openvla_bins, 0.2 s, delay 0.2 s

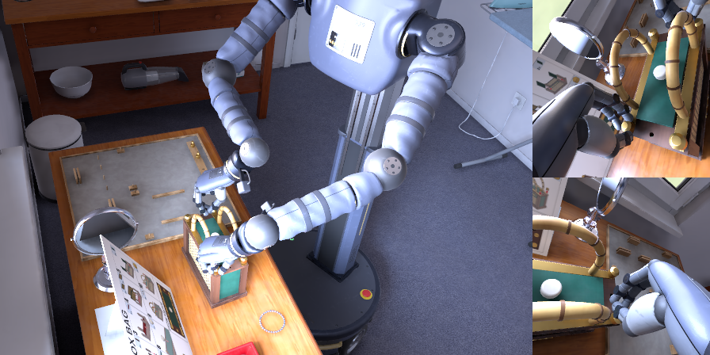R -151 85 1466, -9 75 66, -100 -9 -4, 0, tips 17 45 119, 24 54 124, 6 51 122, -10 41 58, -22 41 53. L -118 219 1327, -9 74 67, 93 29 -20, 9, tips 16 -36 124, 28 -60 125, 7 -58 125, -10 -43 56, -22 -42 51. Base. Camera 1202, 9 -74 -67

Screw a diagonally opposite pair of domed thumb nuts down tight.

128 128 127 132 97 100 80 128 124 129 127 127 128 128 128 128 128 128 128 128 128 130 129 128 128 133 93 97 52 128 130 128 128 124 128 128 125 128 128 128 130 128 128 130 128 128 128
